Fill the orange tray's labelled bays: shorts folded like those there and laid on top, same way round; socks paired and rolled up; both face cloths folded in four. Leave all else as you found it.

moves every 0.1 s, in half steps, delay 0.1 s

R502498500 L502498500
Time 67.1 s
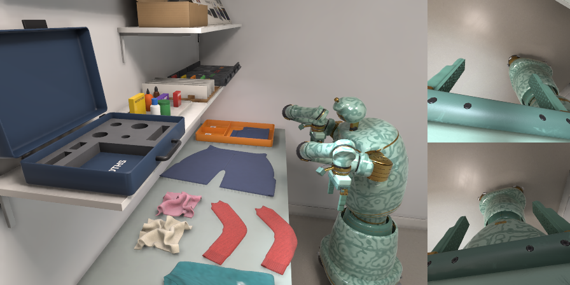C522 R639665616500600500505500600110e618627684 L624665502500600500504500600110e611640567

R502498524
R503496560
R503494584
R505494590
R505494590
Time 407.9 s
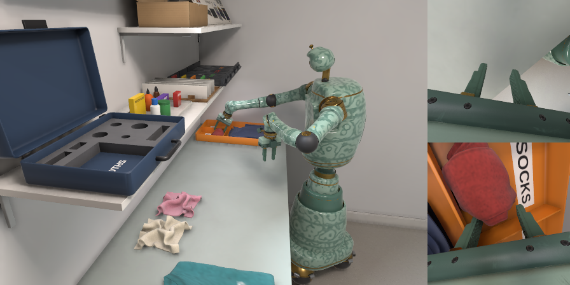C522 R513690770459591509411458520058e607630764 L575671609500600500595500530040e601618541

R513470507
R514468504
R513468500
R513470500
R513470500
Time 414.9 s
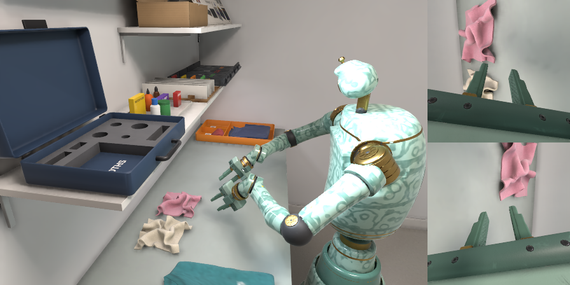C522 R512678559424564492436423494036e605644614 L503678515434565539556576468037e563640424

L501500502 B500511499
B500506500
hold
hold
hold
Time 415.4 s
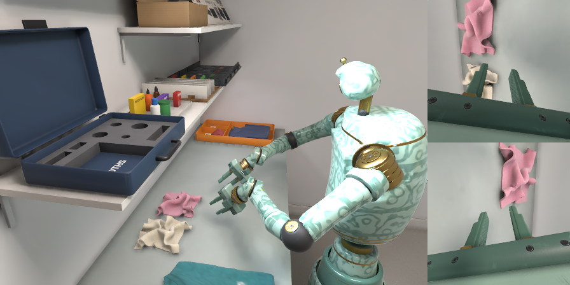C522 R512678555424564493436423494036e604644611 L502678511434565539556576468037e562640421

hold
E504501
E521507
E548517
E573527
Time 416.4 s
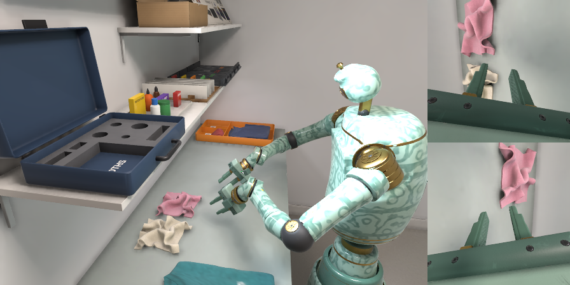C522 R512678555424564492436423494036e604644611 L502678511434565539556576468037e562640421

hold
hold
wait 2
R488506500500498500500 L488504511500502500503
R473512499500498500503 L476510521500504500506
R467516500500498500500 L469514527500506500500
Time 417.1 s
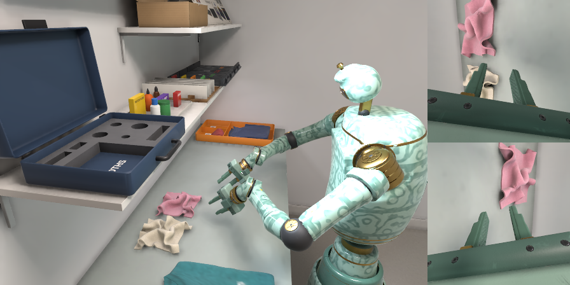C522 R509680555424564492436423493039e603644610 L500679513435565539555576467043e561640424

R467514500500496500500 L471512526500506500503
R467512500 L471510526500506502500
R469514500500496500500 L470512524500506502504
R469516500500496500500 L470512524502506500500
R467514500500496502504 L471512526502506500503
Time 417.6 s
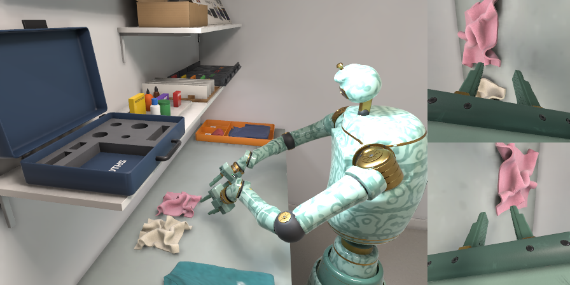C522 R500684555424565489436424491039e599643606 L491683521437564543553576464050e558640432

R468514502 L470512524500506500500
R469514500500498500500 L470512524500506500500
R471516500500496500500 L470512524500504502500
R471516498 L472516524500504502500
R473520497 L476522521
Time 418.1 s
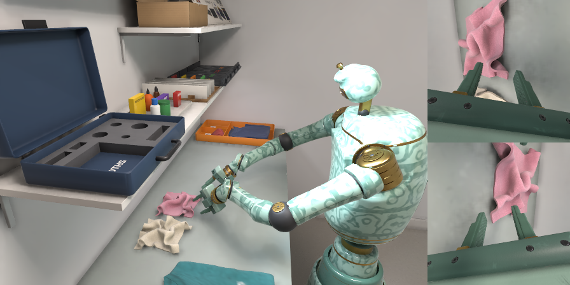C522 R492688556424564487437423489043e595642601 L484687527439564546551577462053e556638440

R476520495 L477522517500500500503
R487512496 L487514509
L496504503
R502498500
hold
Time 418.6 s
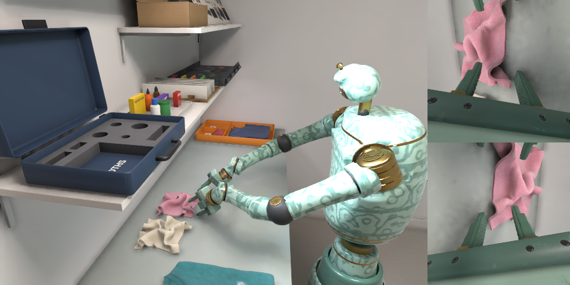C522 R488692555424564487437423489043e592642596 L480691530439564546551577461056e556638448

hold
hold
L502498500
hold
R502498498
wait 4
R500500498
R498500498 L500500502
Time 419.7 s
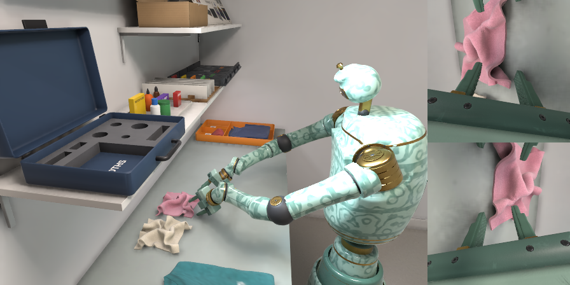C522 R488692555424564487437423489043e592642596 L480691530439564546551577461056e556638448

R498500500
L500500500
R500500500 L500500500
hold
R500500500
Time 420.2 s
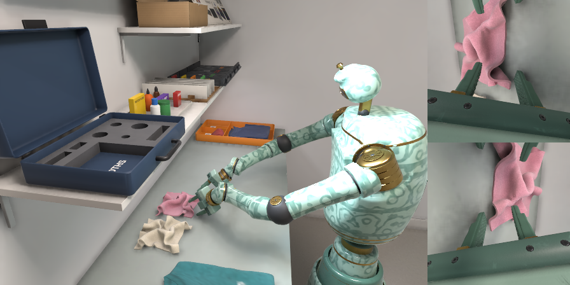C522 R487692555424564487437423489043e591642596 L479691530439564546551577461056e556638449

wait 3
R500498498 L498500500
R495500497 L495500505
R493502497 L493502507
R491502498 L494502509
R500500500 L500500500
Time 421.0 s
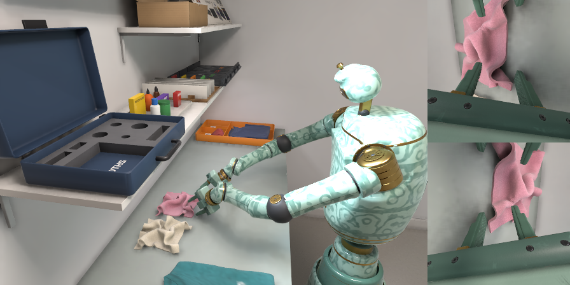C522 R486692554424564487437423489043e591642594 L478691531439564546551577461056e556638451

L502502500
hold
hold
hold
hold
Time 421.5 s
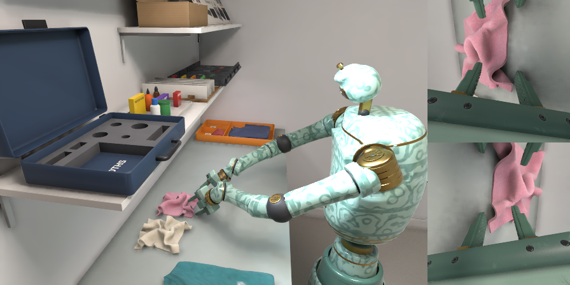C522 R486692554424564487437423489043e591642594 L478691531439564546551577461056e556638451

hold
R500498498 L500502502
R496500499 L499500504
R492500500 L495500507
R492500500 L492500510
R502500502 L502500500
hold
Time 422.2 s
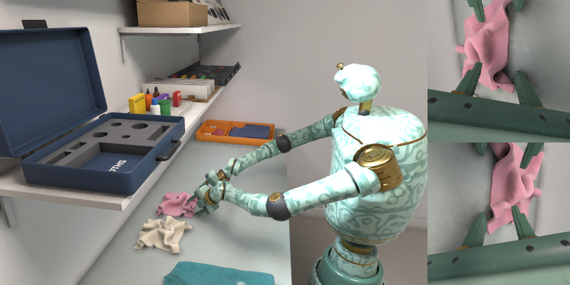C522 R485692554424564487437423489043e590641593 L478691532439565546551576461056e556637452

hold
hold
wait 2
R498498498 L498496500
R493498497 L496494501502500498500
R493498497 L493494504
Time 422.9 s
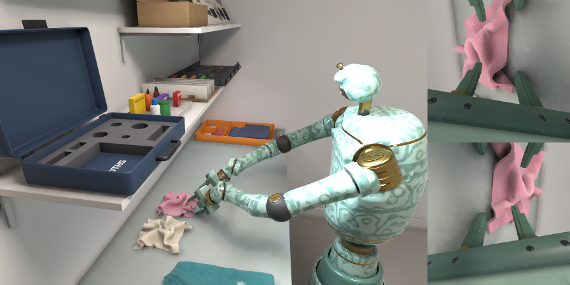C522 R485693554424564487437423489043e590641593 L478691532439564546551577461056e556637452

R493498497 L491496506
R493500497 L491496508
R491500498 L491496508
R491498498 L491498506
R492498500 L493498505
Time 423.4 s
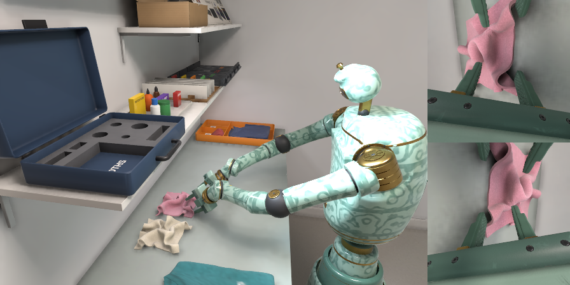C522 R483693553424564487437423489043e588641591 L476690533440565547552576462056e556636455

R493498497 L493498505
R493498497 L491496506500500500497
R491496498 L491496508
R492496500 L491496506
R494496499 L493494504500500502497
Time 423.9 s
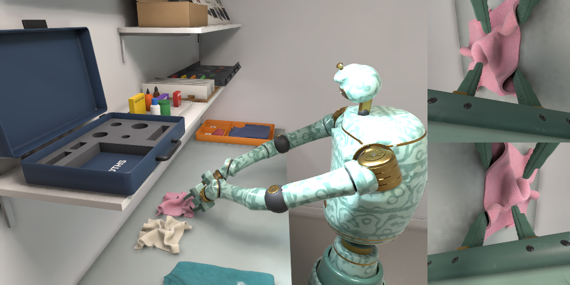C522 R480692553424564487437423489043e586639588 L473690535440565547552576461053e556634461

R494496499 L495492503500500502492
R493494497 L495490503
R493494497 L495490503
hold
hold
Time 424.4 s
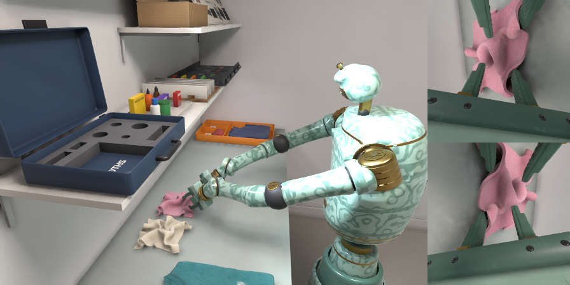C522 R478691553424564487437423489043e585638586 L471688536439564547551577461045e556633463

hold
R500500500500502500489 L500500502498500500488
R500502500500502500477 L498502502498500500475
R500504500 L498504502
R500506500500500500489 L500506500500500500488
R502506500 L504508497
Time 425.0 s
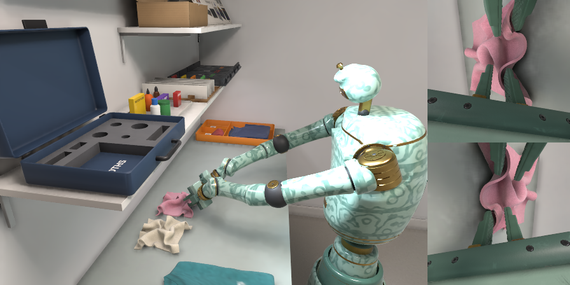C522 R478692553424564488437423490020e585638586 L471689537439564546551577461020e556633464

R504506499500500500495 L505508497500500500495
R506506501 L505506497
L504504497
hold
R502500500
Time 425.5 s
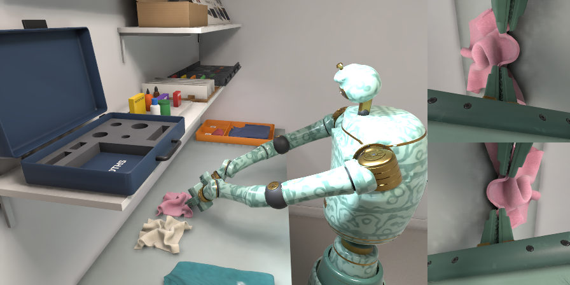C522 R479694553424564488436423490003e585639586 L472691536439564546551576461003e556634464

R502500500500500500490
hold
hold
R502490502496504499500 L505494497504494497500
R505478503491510498500 L511488494507488495500
